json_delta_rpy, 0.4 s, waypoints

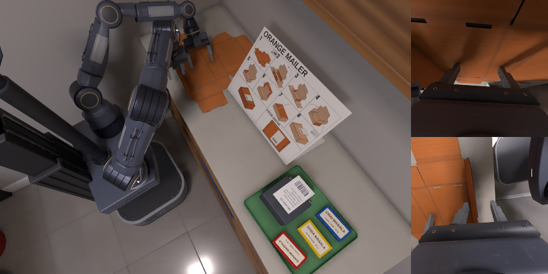R 433 58 95, 0 0 -100, -99 15 0, 50. L 586 113 18, -10 -61 -78, 99 -16 0, 90. Base. Camera 240 -570 865, 17 37 -91, 84 -53 -6

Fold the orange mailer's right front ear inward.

{"right": {"position": {"x": -73.5, "y": -38.1, "z": -0.5}, "rotation": {"roll": 0.0, "pitch": 0.0, "yaw": 0.1}, "grip": 0.64}, "left": {"position": {"x": -25.8, "y": 4.2, "z": -8.4}, "rotation": {"roll": 0.6, "pitch": 0.0, "yaw": -0.4}, "grip": 0.82}}
